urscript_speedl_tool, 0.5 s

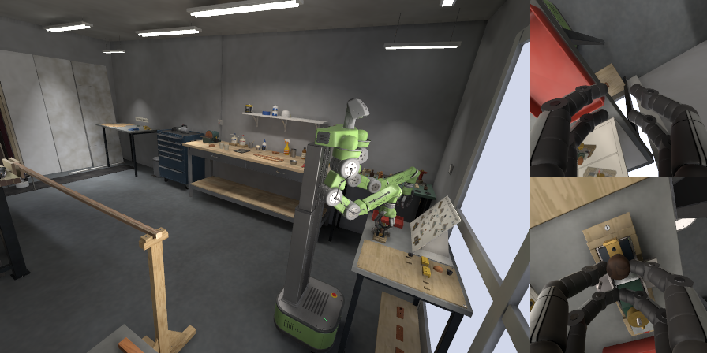R 797 708 1283, 0 100 0, -67 0 74, 20, tips 18 -18 146, 18 18 146, -18 6 142, -18 -4 142. L 1081 669 1581, 0 100 0, 89 1 46, 26, tips 18 21 146, 18 -21 147, -18 -21 147, -18 21 147. Base. Camera 766, 3 32 95, 100 -8 0

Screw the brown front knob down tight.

speedl(in_tool([0.000, -0.004, 0.000, 0.00, 0.00, 0.28]), a=5) # right
rq_move(245) # right
set_thumb([0.000, 0.000, 0.000]) # right
set_index([-0.002, -0.001, 0.000]) # right
set_middle([0.000, 0.000, 0.000]) # right
set_ring([0.000, 0.000, 0.000]) # right
speedl(in_tool([0.000, 0.000, 0.000, 0.00, 0.00, 0.00]), a=5) # left
rq_move(203) # left
set_thumb([0.000, 0.000, 0.000]) # left
set_index([0.000, 0.000, 0.000]) # left
set_middle([0.000, 0.000, 0.000]) # left
set_ring([0.000, 0.000, 0.000]) # left
set_base([0.000, 0.000, 0.000])
